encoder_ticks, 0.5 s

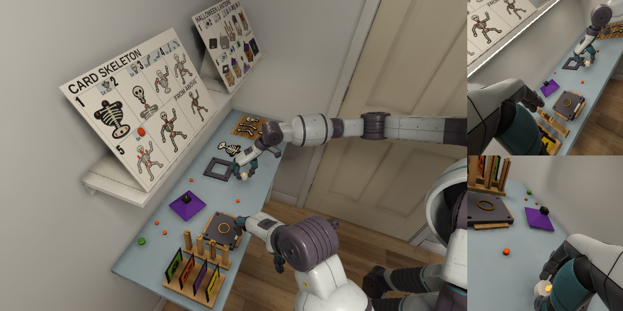R joints 75 12 -75 73 63 -50 -6, 745 185 53, 0 0 -100, 47 88 0, 28, tips 22 32 153, 30 80 154, 5 81 155. L joints -14 42 53 143 63 -92 11, 361 481 296, 0 0 -100, -100 0 0, 119, tips 21 14 152, 30 -130 154, 6 -130 154. Torso joints 525. Base. Camera 161 769 958, 55 -48 -69, -63 -77 3
2896,2189,1191,2877,2761,1474,1975,28,22,32,153,30,80,154,5,81,155,1893,2531,2647,3680,2767,1006,2174,119,21,14,152,30,-130,154,6,-130,154,525,0,0,2048

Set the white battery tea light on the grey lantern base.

2885,2111,1161,2911,2660,1450,2106,14,21,40,152,30,74,153,6,78,153,1893,2531,2647,3679,2767,1006,2174,119,21,13,152,30,-130,154,6,-130,154,525,0,0,2048
